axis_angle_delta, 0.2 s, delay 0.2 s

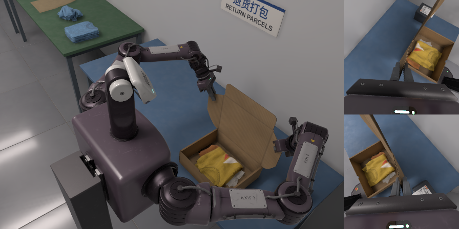R 665 -194 1104, 26 46 -85, 87 -49 0, 6. L 675 203 1105, 23 -47 -85, -90 -45 0, 10. Base. Camera -192 -499 2042, 46 54 -70, 78 -62 4

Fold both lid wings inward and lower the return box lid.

right position: -1.1 0.6 0.0; rotation: -0.01 -0.03 -1.00 11.8; gripper: 0.9
left position: -1.0 -0.6 0.1; rotation: -0.04 -0.01 1.00 12.0; gripper: 0.9
base: 0.0 0.0 0.0
